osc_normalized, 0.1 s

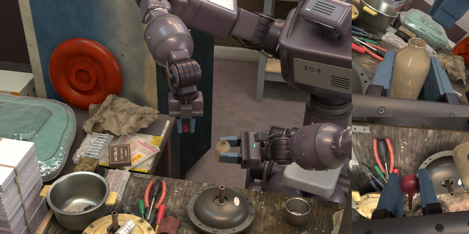R 591 -306 223, 0 0 -100, -48 88 0, 24. L 574 -194 162, 41 -91 0, -85 -39 35, 41. Camera 1664 220 1072, -73 -38 -56, -45 89 -1

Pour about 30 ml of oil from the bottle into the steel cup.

[0.000, 0.000, 0.000, 0.000, 0.000, 0.000, 0.55, -0.016, 0.140, 0.005, -0.054, 0.106, 0.017, 0.17]
